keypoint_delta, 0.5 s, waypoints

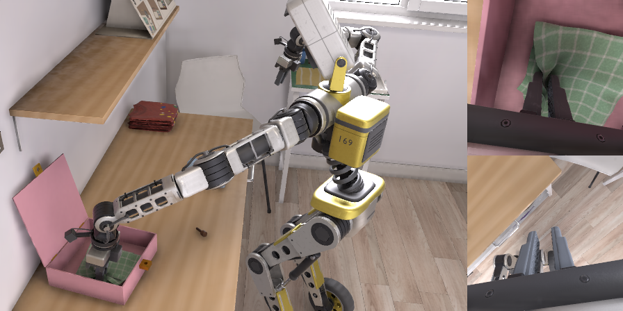R 230 752 1802, -25 95 17, 58 0 81, 18. L -298 981 941, -14 99 4, 18 -1 98, 9. Base. Camera 1002, 3 53 85, 100 -6 0

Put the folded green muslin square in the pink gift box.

R500500500 L502478499493499497493499506 B500500500
